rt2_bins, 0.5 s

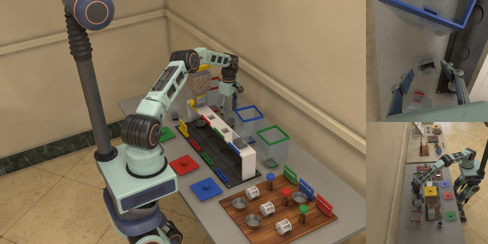R 594 360 843, -1 1 -100, -92 -40 1, 82. Base. Camera -274 -1068 1945, 33 76 -57, 89 -44 -8

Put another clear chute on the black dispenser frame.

0 128 128 123 128 128 128 164 128 128 128
